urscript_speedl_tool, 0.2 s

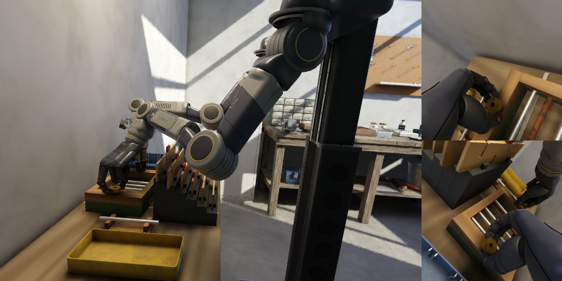R -244 291 822, 0 100 0, 24 0 -97, 26, tips 14 27 124, 24 67 125, 6 68 126, -10 43 56, -22 42 51. L -261 290 623, 0 100 0, 59 0 81, 26, tips 15 -26 124, 24 -67 126, 6 -68 126, -10 -43 56, -22 -42 51. Base. Camera 369, 1 21 98, 100 -7 0

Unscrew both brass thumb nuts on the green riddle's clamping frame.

speedl(in_tool([0.004, 0.002, -0.003, 0.01, 0.00, 1.95]), a=5) # right
rq_move(171) # right
set_thumb([0.002, -0.007, 0.000]) # right
set_index([0.000, 0.008, 0.000]) # right
set_middle([0.000, 0.007, 0.000]) # right
set_ring([0.000, 0.000, 0.000]) # right
set_little([0.000, 0.000, 0.000]) # right
speedl(in_tool([-0.002, -0.002, 0.003, -0.01, -0.01, 1.95]), a=5) # left
rq_move(169) # left
set_thumb([0.000, 0.008, 0.000]) # left
set_index([0.000, -0.012, 0.000]) # left
set_middle([0.000, -0.006, 0.000]) # left
set_ring([0.000, 0.000, 0.000]) # left
set_little([0.000, 0.000, 0.000]) # left
set_base([0.000, 0.000, 0.00])
